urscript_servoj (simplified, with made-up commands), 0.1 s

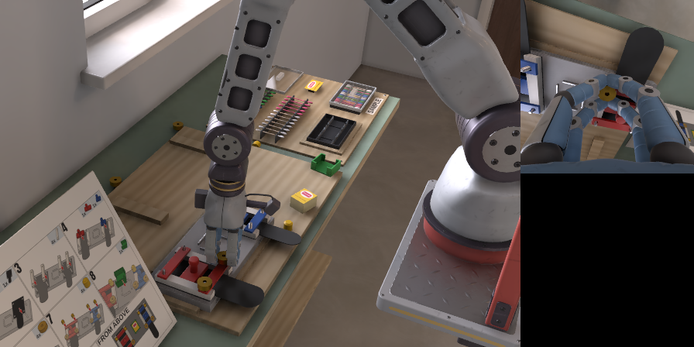R joints -18 40 130 -1 11 -88, 647 128 69, 0 0 -100, -30 96 0, 0, tips 18 -6 146, 18 5 146, -18 5 147, -18 -5 146. Torso joints 462. Camera 245 1003 899, 30 -77 -56, -91 -40 6
servoj([-0.3199, 0.6927, 2.2617, -0.0238, 0.1852, -1.5278])
rq_move(255)
set_thumb([0.018, -0.006, 0.146])
set_index([0.018, 0.005, 0.146])
set_middle([-0.018, 0.005, 0.147])
set_ring([-0.018, -0.005, 0.146])
set_torso([0.462])

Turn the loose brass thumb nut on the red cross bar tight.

servoj([-0.3176, 0.6892, 2.2657, -0.0025, 0.1795, -1.0361])
rq_move(254)
set_thumb([0.018, 0.007, 0.139])
set_index([0.018, -0.013, 0.136])
set_middle([-0.018, -0.015, 0.136])
set_ring([-0.018, 0.014, 0.135])
